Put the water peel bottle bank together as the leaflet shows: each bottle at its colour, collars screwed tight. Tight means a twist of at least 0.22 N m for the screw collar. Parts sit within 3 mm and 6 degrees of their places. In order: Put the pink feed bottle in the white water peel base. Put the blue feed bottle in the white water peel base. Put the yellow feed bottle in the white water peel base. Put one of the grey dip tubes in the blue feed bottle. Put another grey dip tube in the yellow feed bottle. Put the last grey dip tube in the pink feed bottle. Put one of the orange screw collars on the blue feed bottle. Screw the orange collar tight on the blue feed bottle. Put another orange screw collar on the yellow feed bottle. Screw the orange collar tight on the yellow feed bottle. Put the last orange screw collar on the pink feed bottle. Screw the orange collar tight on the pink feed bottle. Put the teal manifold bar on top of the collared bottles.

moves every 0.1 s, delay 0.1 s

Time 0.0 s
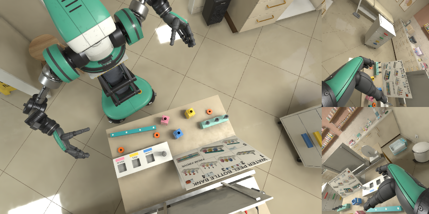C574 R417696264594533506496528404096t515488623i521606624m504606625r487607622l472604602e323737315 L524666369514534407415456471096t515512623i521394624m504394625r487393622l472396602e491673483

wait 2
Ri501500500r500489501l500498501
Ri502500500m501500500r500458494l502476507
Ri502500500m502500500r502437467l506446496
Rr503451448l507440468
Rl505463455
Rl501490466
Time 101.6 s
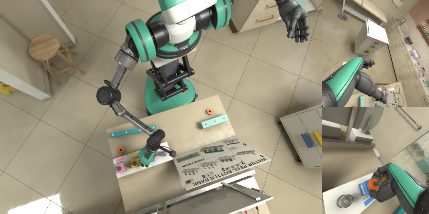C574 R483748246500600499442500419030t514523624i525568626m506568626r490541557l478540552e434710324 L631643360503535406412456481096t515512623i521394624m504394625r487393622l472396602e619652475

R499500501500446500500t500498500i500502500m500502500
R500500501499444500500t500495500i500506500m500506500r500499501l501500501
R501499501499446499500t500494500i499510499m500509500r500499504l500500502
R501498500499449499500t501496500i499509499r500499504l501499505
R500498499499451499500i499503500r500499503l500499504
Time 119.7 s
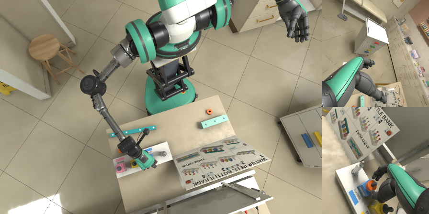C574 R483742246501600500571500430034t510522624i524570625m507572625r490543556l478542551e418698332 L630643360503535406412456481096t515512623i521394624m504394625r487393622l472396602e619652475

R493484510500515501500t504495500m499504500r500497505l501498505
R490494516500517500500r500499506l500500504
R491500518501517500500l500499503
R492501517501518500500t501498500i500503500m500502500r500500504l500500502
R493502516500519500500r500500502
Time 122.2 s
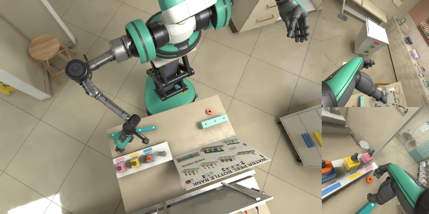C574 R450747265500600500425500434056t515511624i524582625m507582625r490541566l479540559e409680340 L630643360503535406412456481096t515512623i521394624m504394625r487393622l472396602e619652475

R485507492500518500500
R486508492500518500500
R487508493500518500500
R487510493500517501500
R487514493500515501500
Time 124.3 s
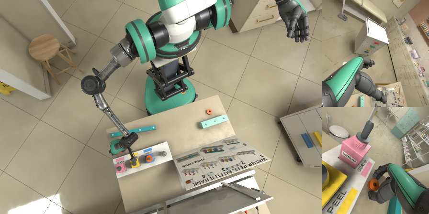C574 R437774258500600500405500469046t515517624i523578625m507579625r490540566l479539559e417701335 L630643360503535406412456481096t515512623i521394624m504394625r487393622l472396602e619652475

Rt500502500i500498500m500498500
Rt500509500i500492500m500492500
R500499500t500512500i500488500m500488500
R500490500t500511500i500489500m500489500
R500480500t500505499i500498500m500498500r500500499
R500471500t501517495i499494498m499495497r500500497l500500498
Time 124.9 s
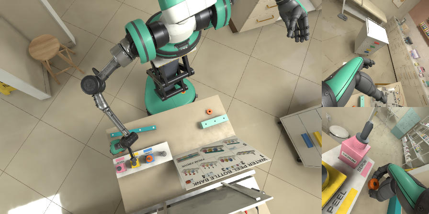C574 R437773258500600500405500469031t515523625i524569626m507569625r490540566l479539560e416701335 L630643360503535406412456481096t515512623i521394624m504394625r487393622l472396602e619652475

R500468500t503529490i498489496m499490495
R500478500t503529489i498486495m499487494r500500497l500500497
Rt503529489i498482495m500484494r500500497
Rr500500497l501500498
Rm500485495r500500497l501501498
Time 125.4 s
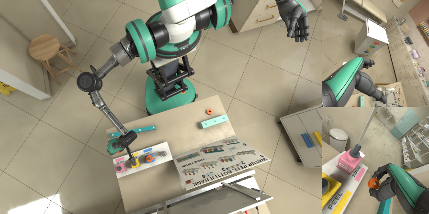C574 R437762258500600500405500469028t515527624i523570625m506569624r490540562l479540557e414696336 L630643360503535406412456481096t515512623i521394624m504394625r487393622l472396602e619652475

R500499500500499499500r500500497l500501498
R500496500500495499500
R501492500500490500500t503530489r500501497l500500498
R504488498500485500500
R506486496500482500500l500501498
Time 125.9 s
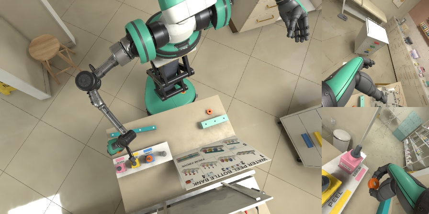C574 R437761258500600500407500462028t515526624i524569625m506569625r490540558l479541554e413693336 L630643360503535406412456481096t515512623i521394624m504394625r487393622l472396602e619652475

R506488495500481500500
R505491496500481500500r499501499l500501499
R504493497500481500500
R504493498500480500500
R505492497499480499500r500502499l500500499
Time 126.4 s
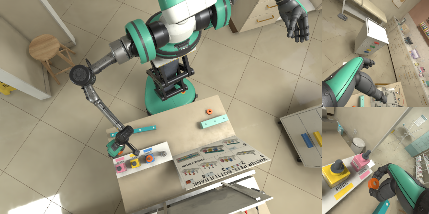C574 R440755256500600500425500434027t515526624i524569625m506569625r490542556l478542552e410684339 L630643360503535406412456481096t515512623i521394624m504394625r487393622l472396602e619652475

R505492496499480499500
R505492496500481500500
R506492496500481500500
R506491495500481499500
R506491495500480499500
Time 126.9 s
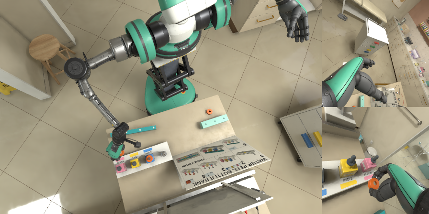C574 R443751254500600500455500411027t515526624i524569625m506568625r490543555l478542551e408673343 L630643360503535406412456481096t515512623i521394624m504394625r487393622l472396602e619652475

R506490495499480500500
R506490495499481500500
R507491495500481499500
R507491495500481499500
R507491495500480500500
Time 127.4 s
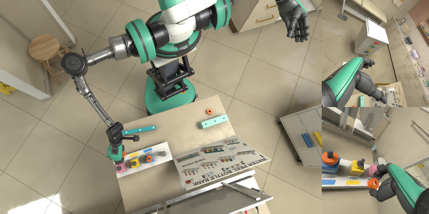C574 R446746251500600500488500401027t515526624i524569625m506568625r490543555l478542551e408669344 L630643360503535406412456481096t515512623i521394624m504394625r487393622l472396602e619652475

R506491495500480500500
R506492495500481500500
R506492495499481499500
R506492496499480499500
R505492496500480500500
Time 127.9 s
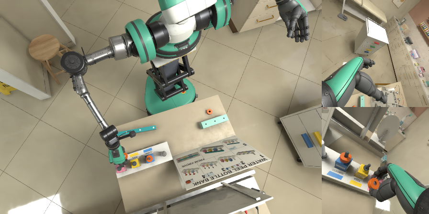C574 R449743249500600500519500402027t515526624i524569625m506568625r490543555l478542551e408668345 L630643360503535406412456481096t515512623i521394624m504394625r487393622l472396602e619652475

R505493495500481500500
R506493495500480500500
R506493495499480500500
R506492496499480500500
R506493496500480500500
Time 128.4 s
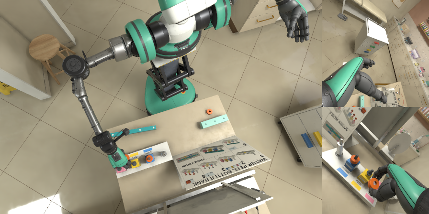C574 R452739247500600500552500415027t515526624i524569625m506568625r490543555l478542551e408674343 L630643360503535406412456481096t515512623i521394624m504394625r487393622l472396602e619652475

R506493496500480500500
R506493495500481500500
R506493495500481500500
R506493495500480500500
R505494495499480500500
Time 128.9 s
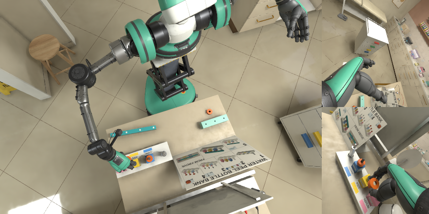C574 R456735244501600500580500440027t515526624i524569625m506568625r490543555l478542551e413688336 L630643360503535406412456481096t515512623i521394624m504394625r487393622l472396602e619652475

R505494495499481500500
R505495496500481501500
R505495497500480501500
R505495497500480501500
R504496496500481500500
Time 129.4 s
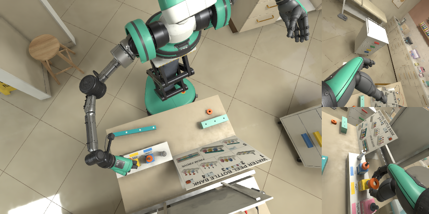C574 R458733243500600500595499468027t515526624i524569625m506568625r490543555l478542551e421695328 L630643360503535406412456481096t515512623i521394624m504394625r487393622l472396602e619652475

R504497496500481500500
R504497497500481501500
R504498497500482501500
R505505497500487501500
R506512496500494500500
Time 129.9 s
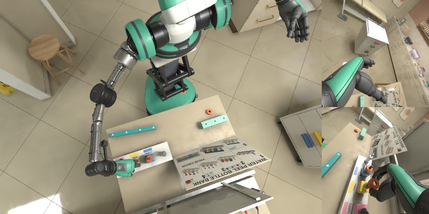C574 R460732241501600500600499504027t515526624i524569625m506568625r490543555l478542551e435695317 L630643360503535406412456481096t515512623i521394624m504394625r487393622l472396602e619652475

R504511497
R502506498
hold
hold
hold
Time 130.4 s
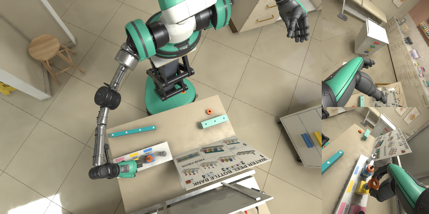C574 R462736240501600500600499507027t515526624i524569625m506568625r490543555l478542551e437696316 L630643360503535406412456481096t515512623i521394624m504394625r487393622l472396602e619652475

R500508500500500501500
R501516499
R501520499
R501518499
R501519500
R501518501
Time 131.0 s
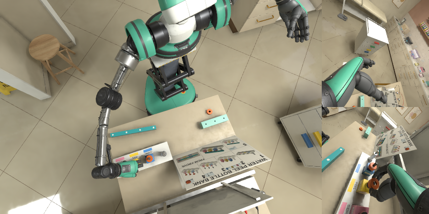C574 R462743239500600500600500507027t515526624i524569625m506568625r490543555l478542551e439698316 L630643360503535406412456481096t515512623i521394624m504394625r487393622l472396602e619652475

R500511501
hold
hold
hold
R499504500500519500500e474505518
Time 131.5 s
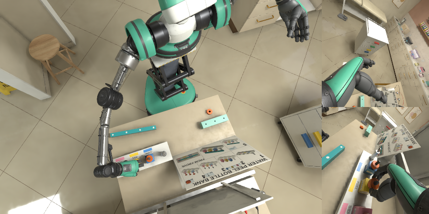C574 R462747240500600500600500507027t515526624i524569625m506568625r490543555l478542551e439700316 L630643360503534406412456481096t515512623i521394624m504394625r487393622l472396602e619652475

R499505501500539500500e452506533
R498504503500550500500e445497541
R499504502501552499500e453483538
R500504502501549499500
R500504502500546499500t503529490
